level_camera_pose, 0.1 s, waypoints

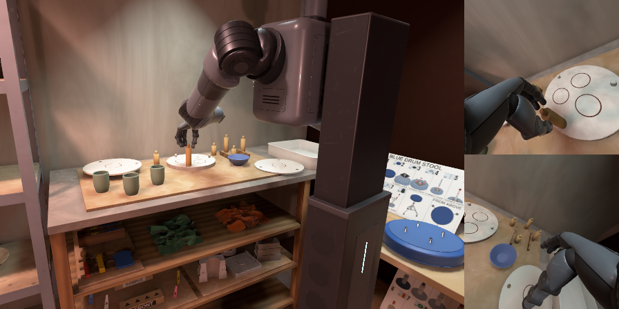R 147 169 1375, -1 100 0, -20 0 98, 96, tips 17 -13 122, 29 106 123, 6 107 125, -18 107 121. L -198 301 1333, -2 100 1, 85 2 -53, 34, tips 17 -21 124, 26 -72 125, 6 -72 125, -14 -67 121. Base. Camera 1240, 1 25 97, 100 -2 0
R537542594499600500480500598096t500500500i500500500m500500500r500500500 L450575583498600501585502447034t500500500i500500500m500500500r500500500 B500500500

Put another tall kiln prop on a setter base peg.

R536542593499600500495500600096 L450567576498600501585503448049t500507500i501492500m500492500r499489500
